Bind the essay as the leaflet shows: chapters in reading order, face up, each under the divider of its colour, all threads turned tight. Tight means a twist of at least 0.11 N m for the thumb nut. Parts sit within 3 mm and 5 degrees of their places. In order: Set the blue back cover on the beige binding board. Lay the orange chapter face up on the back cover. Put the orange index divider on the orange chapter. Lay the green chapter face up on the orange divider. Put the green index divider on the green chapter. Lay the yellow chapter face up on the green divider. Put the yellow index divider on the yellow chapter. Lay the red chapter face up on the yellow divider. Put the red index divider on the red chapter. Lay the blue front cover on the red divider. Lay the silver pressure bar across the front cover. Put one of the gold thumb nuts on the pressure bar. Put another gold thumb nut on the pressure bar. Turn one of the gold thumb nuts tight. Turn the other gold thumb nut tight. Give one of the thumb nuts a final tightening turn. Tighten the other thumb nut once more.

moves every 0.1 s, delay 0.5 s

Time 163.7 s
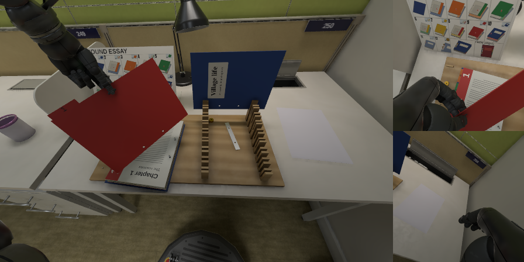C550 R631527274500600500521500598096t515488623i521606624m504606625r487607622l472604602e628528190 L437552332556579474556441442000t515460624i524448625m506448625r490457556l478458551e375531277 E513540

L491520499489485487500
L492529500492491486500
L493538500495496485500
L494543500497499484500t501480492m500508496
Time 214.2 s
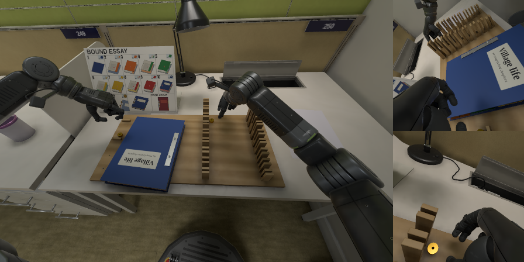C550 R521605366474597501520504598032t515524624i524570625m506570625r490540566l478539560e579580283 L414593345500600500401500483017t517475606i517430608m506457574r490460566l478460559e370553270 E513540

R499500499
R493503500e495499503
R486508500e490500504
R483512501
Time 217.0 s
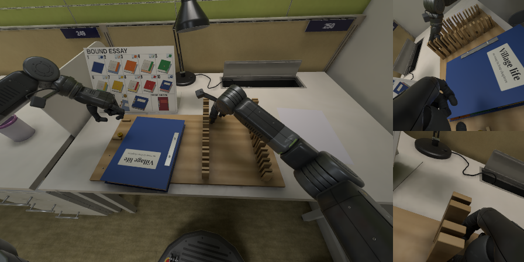C550 R512616366474597501520505598014t515531624i524561625m506560625r490540564l479539558e572584283 L415593345500600500401500483017t517475606i517430608m506457574r490460566l478460559e370553270 E513540

R503489499t502512497i498493498m500495498r500500497l500500498
R506478499l500501498
R511463499r500501498
R514450498i499492497m499494497l500501499e509476507
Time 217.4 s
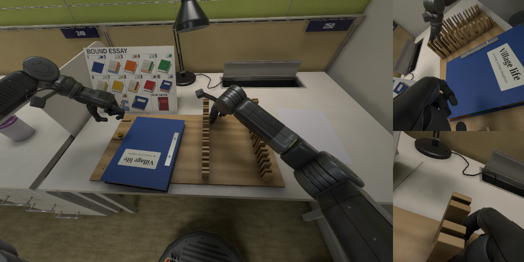C550 R512616366474597501520505598014t515531624i524560625m506560625r490540561l479539555e572584283 L415593345500600500401500483017t517475606i517430608m506457574r490460566l478460559e370553270 E513540

R515443497e509470508
R511441495500499500500r499501499l500501499e506470508
R500450488500497500500e502476506
R486462479500495500500
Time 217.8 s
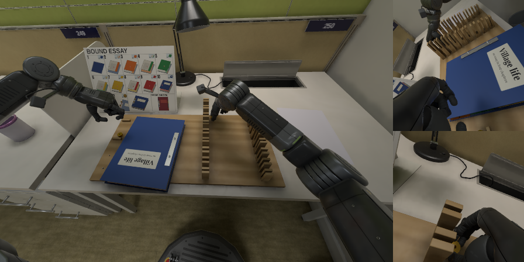C550 R514607366474597501520504598014t515531624i524560626m506560625r491540558l479541552e574580284 L415593344500600500401500483017t517475606i517430608m506457574r490460566l478460559e370553270 E513540

R470476470500492500500r500502499
R458486463499490500500
R452492459499488500500
R451495457500486500500
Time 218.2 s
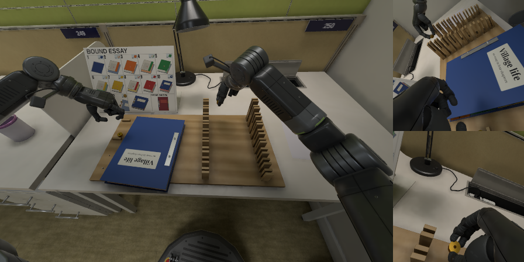C550 R518584364474597501519504598014t515531624i524560625m506559624r490541557l478542551e577569287 L415593344500600500401500483017t517475606i517430608m506457574r490460566l478460559e370553270 E513540

R452499455500484500500m500496499
R456502454500483500500e488497503 L501498499
R461509455499482500500e493495502
R467515460499483500500e493504500
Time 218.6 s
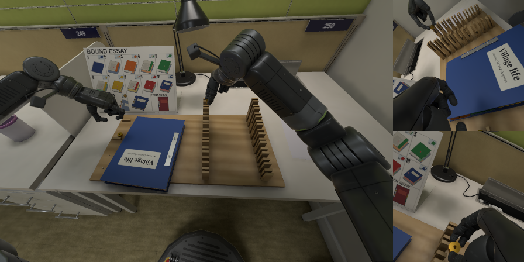C550 R502577349475597497505504600014t515531624i524560625m506559624r490543556l478542551e572568289 L415593345500600500401500483017t517475606i517430608m506457574r490460566l478460559e370553270 E513540

R474524468500487501500e492516498
R481532475500490501500e495522496
R486537482500493500500e497523494
R490537486500495500500
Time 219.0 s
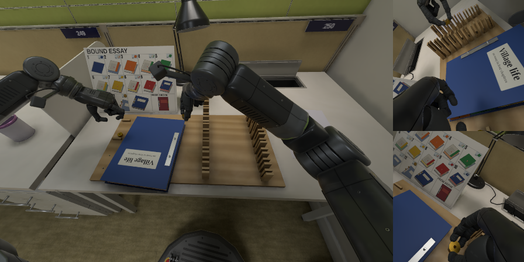C550 R483579330477597491480504598014t515531624i524560625m506559625r490543556l478542551e567568290 L415593345500600500401500483017t517475606i517430608m506457574r490460566l478460559e370553270 E513540

R492532487500496500500
R494526490
R497513495500499501500
hold
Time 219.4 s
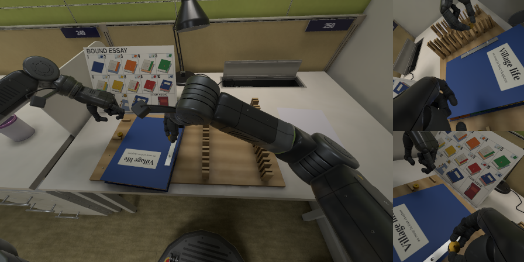C550 R474592319478597487465504594014t515531624i524560625m506559625r490543556l478542551e565575288 L415593345500600500401500483017t517475606i517430608m506457574r490460566l478460559e370553270 E513540

Rt503513496
hold
R501499499
R500501499
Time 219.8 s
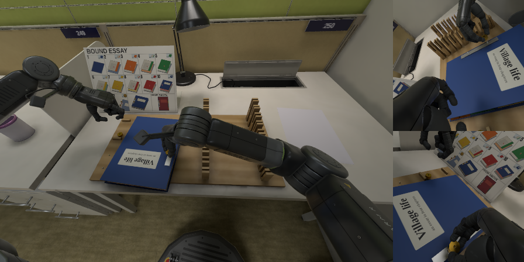C550 R471603315479597486461504592014t515531624i524560625m506559625r490543556l478542551e565582286 L415593345500600500401500483017t517475606i517430608m506457574r490460566l478460559e370553270 E513540

R500503499
R500504499
R501504499
R501504499
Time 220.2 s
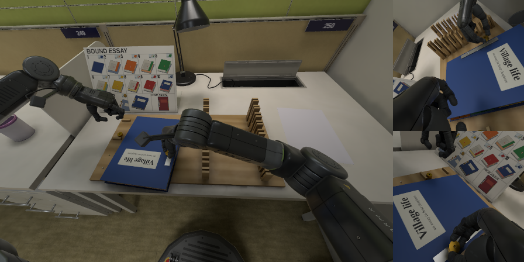C550 R471603315478597486461504592013t515531624i524560625m506559625r490543556l478542551e565582286 L415593345500600500401500483017t517475606i517430608m506457574r490460566l478460559e370553270 E513540

R501499499t501512497i498491497
hold
hold
hold
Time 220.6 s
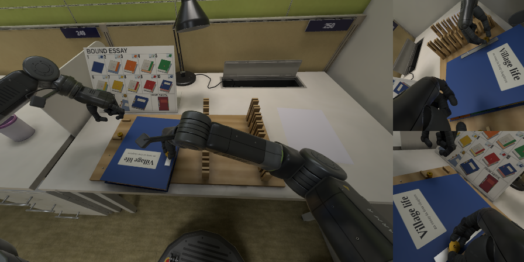C550 R470605315478597486461504592013t516532624i524560625m506559624r490543556l478542551e565584285 L415593345500600500401500483017t517475606i517430608m506457574r490460566l478460559e370553270 E513540

hold
hold
R501498499
R501496500
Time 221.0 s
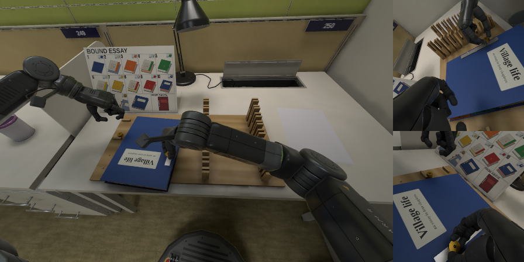C550 R470605315478597486461504592013t515531624i524560625m506558624r490543556l478542551e565583285 L415593345500600500401500483017t517475606i517430608m506457574r490460566l478460559e370553271 E513540

R500495500
R500496499500500500500
hold
hold
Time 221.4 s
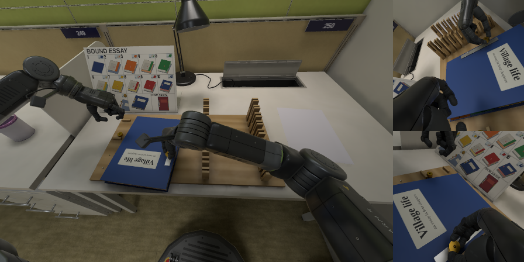C550 R471605315478597486461504592013t515531624i524560625m506559625r490543556l478542551e565583285 L415593345500600500401500483017t517475606i517430608m506457574r490460566l478460559e370553270 E513540

hold
hold
R501501499
R502503499
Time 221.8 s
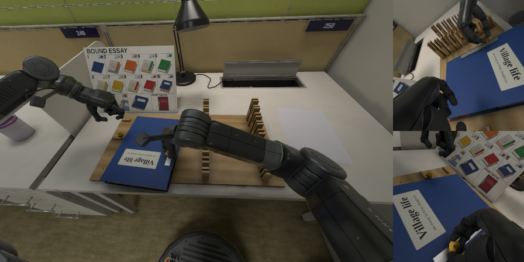C550 R470604315478597486461505592013t515531624i524560625m506559625r490543556l478542551e565583286 L415593345500600500401500483017t517475606i517430608m506457574r490460566l478460559e370553270 E513540

R502504499
R501503499
R501503499
R501502500
R501501499
R501500499
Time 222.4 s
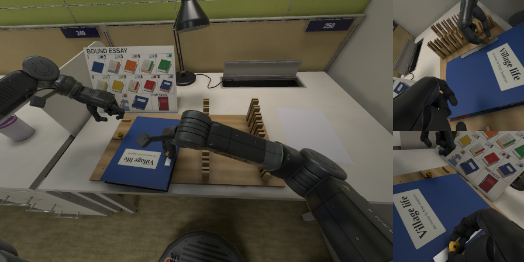C550 R471605315478597486461505592013t515531624i524560625m506559625r490543556l478542551e565584285 L415593345500600500401500483017t517475606i517430608m506457574r490460566l478460559e370553270 E513540

hold
hold
Lt500501501i500499502m500500501
Lt501506509i500492511m499499512
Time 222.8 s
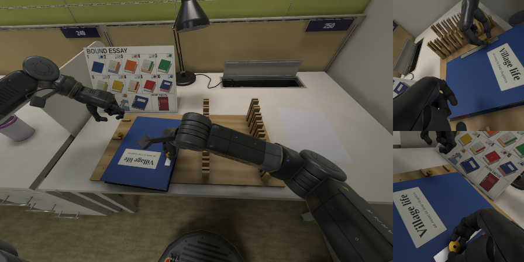C550 R471606315478597486461504592013t515531624i524560625m506558625r490543556l478542551e565584285 L415593345500600500401500483017t517475606i517430608m506457574r490460566l478460559e370553270 E513540

Lt502518517i501478517m498490532
Lt499529515i503470513m499462546
Lt498529507i506475504m501441536
Lt499518501i506488500m502456518
Lt499507499i504496499m501475501
Lt499503499m500489499
hold
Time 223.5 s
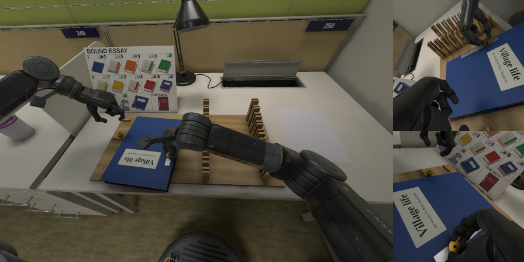C550 R471606315478597486461505592013t515531624i524560625m506558625r490543556l478542551e565584285 L415593345500600500401500483052t518493623i518407625m505445609r490460566l478460559e370553271 E513540

hold
hold
hold
hold
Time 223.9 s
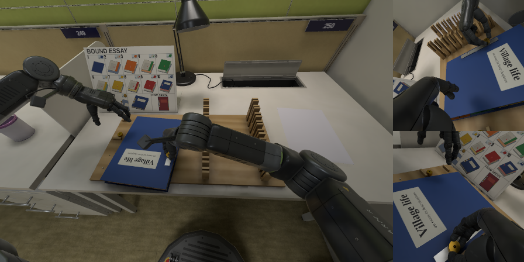C550 R471606315478597486461505592013t515531624i524560625m506558625r490543556l478542551e565584285 L415593345500600500401500483096t516511623i524396625m506399625r490460566l478460559e370553271 E513540

Rt501506498i499495498m500499499 L500500499t500494502i500502500m500505500
Rt500499500i500499500m500499500 L499502500t500491502i500503500
R501499499i500501500m500501500 L498503500m500505500
R501497499t500499500i500502500m500502500 L498504500t500495500i500498499m500505500
R501492499t500498500i500502500m500503500 L498504500t499497499m500505500
R502485499t500497500i500503500m500503500 L498504500t499497499i501497498m500505500
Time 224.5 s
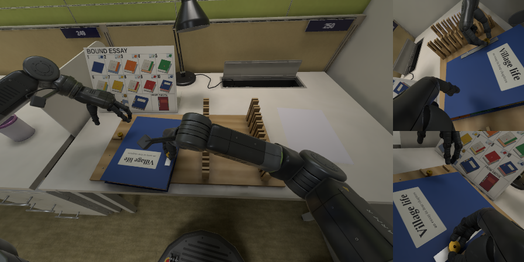C550 R471606315478597486461505592014t515531624i524560625m506559624r490543556l478542551e565584285 L415593345500600500401500483096t515511623i524399626m506395625r490460566l478460559e370553271 E513540

R510475498500501499500t500495500i499506500m500507500r500498503l500498502 L498504500t500496500i501491498m500505500
R520465497501503499500t500497500i499505500r500497504l501497503 L498504500t500494500m500505500
R529454496501504498500t500499500m501505501r500498506l500498505 L498504500m500505500
R535447496501504498500e519466507 L498504500t500495500i500496499m500505500
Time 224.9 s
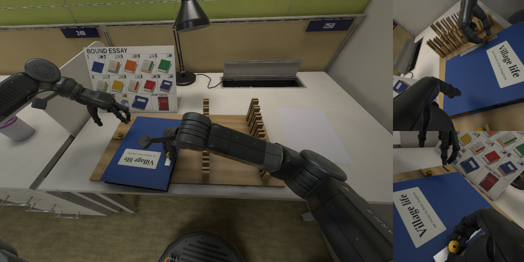C550 R471605315478597486461505592018t515529624i525563625m506561625r490543556l478542551e565584285 L413595345500600500401500483084t515502625i523405627m506402625r490460566l478460559e370553270 E513540

R540444496502505497500l500500502e530447506 L498505500t500496500m500505500
R543447496502505497500r500500502l501500502e538438501 L498505501i500499500m500501500
R549457495501505497500r500500502e544444491 L498504501t500493500i500504501m500502500r500500499l501500499
R556469494500505497500t500499500i500501500r500500502e545464483 L498504500t500496500i500505500m500505500r499500500l501500501
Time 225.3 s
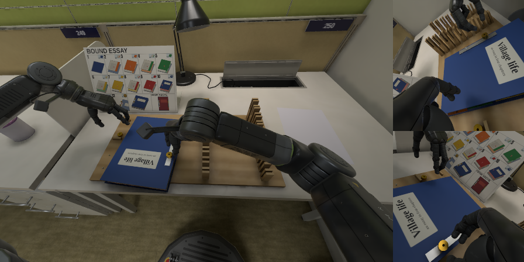C550 R478592315479597488465504594028t515525624i524568625m506567625r490540560l479539554e569577287 L412598346500600500401500483078t515496624i524399626m506408625r490460566l478460559e370554270 E513540

R563481494501506497500r500500502l500500502e546485476 L498504500t500496500i500508500
R567489494501506496500r500500502e547497471 L498504500t500496500i500505498m500505500r500500501
R569494494501506496500e547501465 L498504501i500504498m501505500
R570497493501506496500e546503460 L498505500t500497500i500506499m501505500
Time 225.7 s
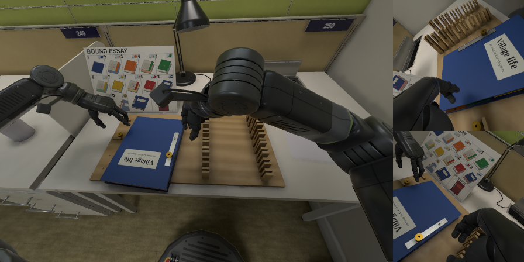C550 R497570314483598492472503596028t515525624i524568625m507568625r490540564l479539558e585555287 L411601346500600500401500483071t515492624i524399626m506412625r490460566l479460559e371554271 E513540

R570501493501507496500e543505456 L498506500t500497500i500511500m500505500
R568503494500507496500m500501500e538505454 L498506500t500497500i500512500m500505500
R569504494501507495500 L499508500t500497500i500512500m500505500
R568504494501507495500 L500509499t500497500i500512500m500505500
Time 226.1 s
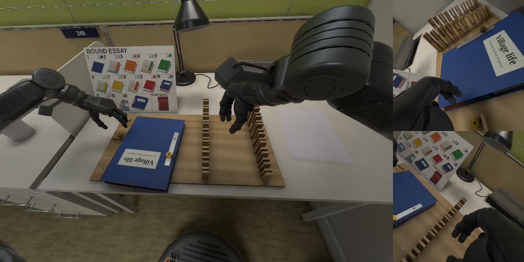C550 R528565312488599496482502598030t515525624i524569625m507568625r490540566l479539559e605551274 L410603347500600500401500483057t515486624i524408625m506420625r490460567l479461560e371555271 E513540

R569505494501508495500 L500508499t500497500i500505500m500505500
R567505494501507496500 L500506499t500497500i500505500
R558504494501506496500 L501503499t500496500
R545504495500505497500 L501500499t500496500
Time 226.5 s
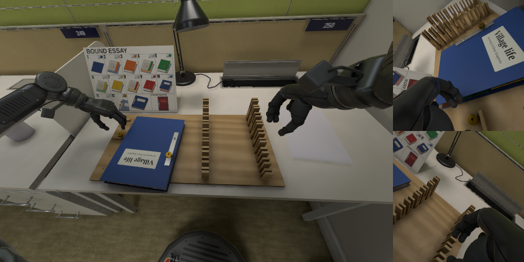C550 R558566310493600498493501600030t515525624i524569625m507569626r490540566l479539559e623553254 L409607347500600500401500483043t515483624i524423625m507426625r490460567l479461560e371556271 E513540

R525502497500503498500 Lt500498500i500502500m500502500r500500499l500500499
R509500499 Lt500494499i500504499m500504499r500500497l500500498
Lt500499500i500499500m500499500r500500499l500501500
Li500498500m500498500r500500501
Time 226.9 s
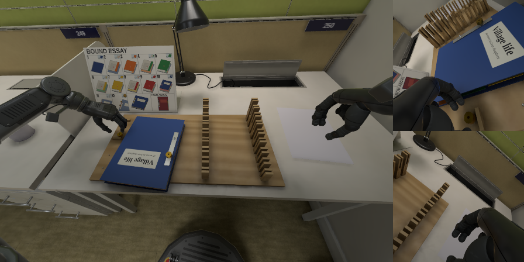C550 R584568308499600500502500600030t515525624i524569625m507569626r490540566l479539559e632555233 L409609348500600500401500483034t515479624i524430625m506430625r490460567l479461560e370556272 E513540

Ll500500501
hold
R499499498
R499500499
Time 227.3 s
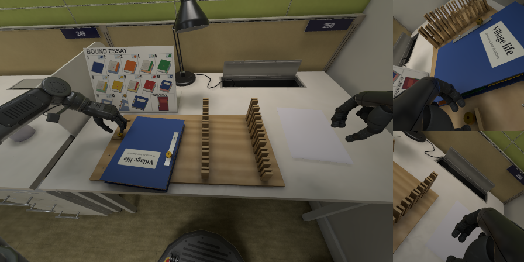C550 R588569308500600500504500600030t515525624i524569625m507569626r490540566l479539559e633555228 L409610348500600500401500483027t515475624i524433625m506432625r490460565l479461559e371556272 E513540

hold
L500499499
hold
R500499498
L500501499
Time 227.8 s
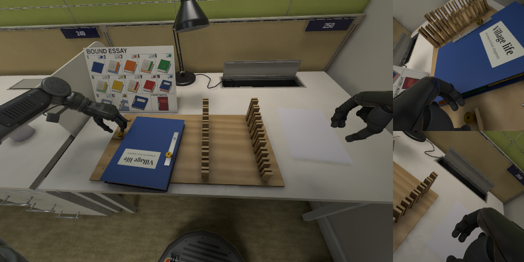C550 R588569308500600500504500600030t515525624i524569625m507569626r490540566l479539559e633555228 L409609348500600500401500483031t515476624i524430625m506430625r490460566l479461560e371556272 E513540

L501505499
L501509499t500497500i500501500m500501500
L501511499t500493499i500503500m500503500r500500498l500500498
L500510499t500498500i500501500m500501500r499500500l501500500
L500507499t500501500i500501500m500501500
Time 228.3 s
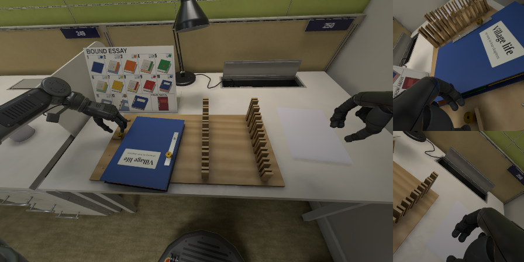C550 R588569308500600500504500600030t515525624i524569625m507569626r490540566l479539559e633555228 L409610348500600500401500483031t515476624i524430625m506430625r490460566l479461560e371556272 E513540

L501505499r500500501l500500501
hold
hold
L500498499t500498500i500502500m500502500
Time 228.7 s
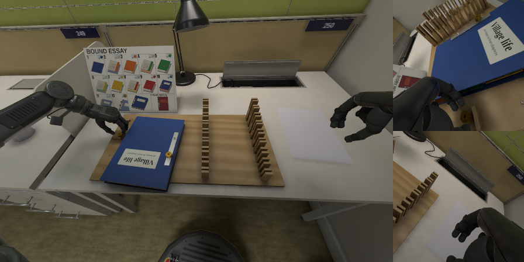C550 R588569308500600500504500600030t515525624i524569625m507569626r490540566l479539559e633555228 L409614347500600500401500483025t515472624i524432625m506432625r490460565l479461559e371557272 E513540

Lt500496500i500505500m500505500
Lt500496500
Lt500496500i500505500m500505500
Lt500497500i500505500m500505500
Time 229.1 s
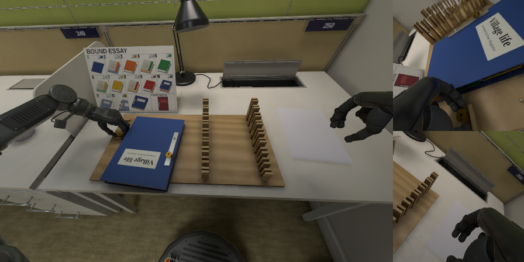C550 R588569307500600500504500600030t515525624i524569625m507569626r490540566l479539559e633555228 L409616347500600500401500483027t515474624i524432625m506432625r490460566l478461560e371558272 E513540

Lt500497500i500505500m500505500
Lt500501500i500500499m500502500
Lt500495499i499502499m500501499r500500499
Lt501489497i499505498m500503498r500500497l501500497
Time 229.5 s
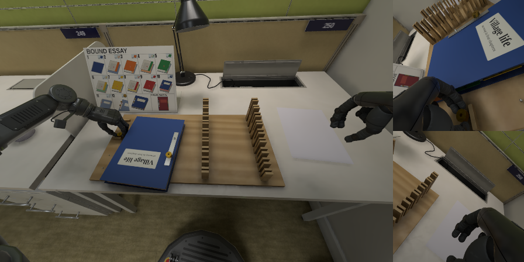C550 R588569307500600500504500600030t515525624i524569625m507569626r490540566l479539559e633555228 L409616347500600500401500483018t515470624i524437625m506437625r490460566l478461560e371558272 E513540

hold
Lm500504498r500500497
Lr500500497l501500497
hold
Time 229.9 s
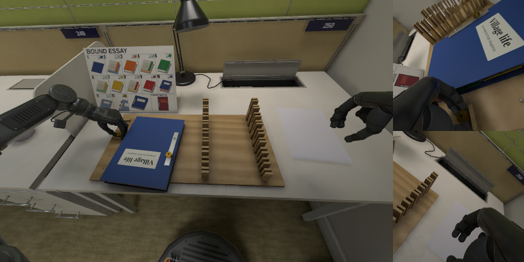C550 R588569308500600500504500600030t515525624i524569625m507569626r490540566l479539559e633555228 L409616348500600500401500483016t515471624i524439625m506440625r490460566l478461560e371558272 E513540

Lr500500497
Lr500500497l500500498
L500497499
L500489499
